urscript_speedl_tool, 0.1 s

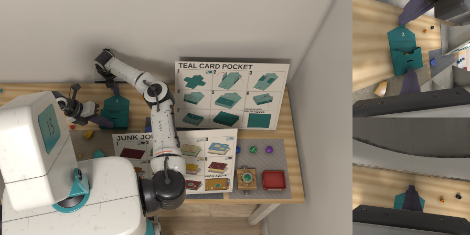R -267 1331 770, 0 100 9, 100 0 0, 0. L -280 1311 599, 57 82 2, 82 -57 -1, 0. Base. Camera 2151, -1 90 43, 100 1 0

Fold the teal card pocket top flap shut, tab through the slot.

speedl(in_tool([-0.005, 0.000, -0.007, 0.00, 0.00, 0.00]), a=5) # right
rq_move(255) # right
speedl(in_tool([0.000, 0.000, 0.000, 0.00, 0.00, 0.00]), a=5) # left
rq_move(254) # left
set_base([0.000, 0.000, 0.00])
